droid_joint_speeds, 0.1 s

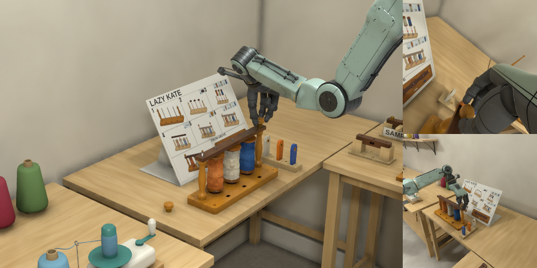R joints -8 21 81 -37 -95 78, 645 -41 198, 0 0 -100, 25 -97 0, 27, tips 18 32 149, 31 78 149, 7 77 150, -14 52 68. Torso joints 832. Base. Camera -879 1332 1013, 74 -55 -39, -59 -80 1

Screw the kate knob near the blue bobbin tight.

[0.19, -0.38, 0.55, 0.45, 0.74, -1.44, 0.72, 0.000, 0.000, 0.000, 0.000, 0.000, 0.000, 0.000, 0.000, 0.000, 0.000, -0.005, 0.010, 0.000, 0.000, 0.000, 0.00]
